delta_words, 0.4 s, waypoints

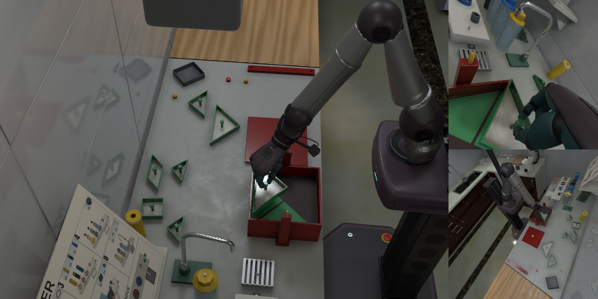R 119 1225 908, 0 100 0, -81 0 -59, 3, tips 15 35 124, 15 60 126, 7 45 62, -10 42 56, -22 42 51. Base. Camera 1363, 0 76 65, 100 0 0

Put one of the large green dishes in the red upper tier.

R left 2 down 17 away 1 ccw 1 close 3t501509498i501493497m500500500r500500500l500500500 B500500500
